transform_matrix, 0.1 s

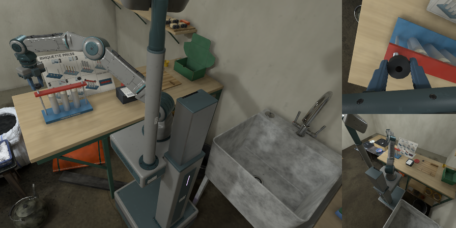R 593 406 223, 0 1 -100, 38 -92 0, 34. Base. Camera -500 478 866, 54 -54 -65, -63 -77 11
matrix: 0.924 0.383 0.002 0.593 0.383 -0.924 0.005 0.406 0.004 -0.004 -1.000 0.223; gripper: 0.034
base: 0.000 0.000 0.000

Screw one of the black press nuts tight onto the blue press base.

matrix: 0.924 0.383 0.002 0.594 0.383 -0.924 0.005 0.409 0.004 -0.004 -1.000 0.218; gripper: 0.029
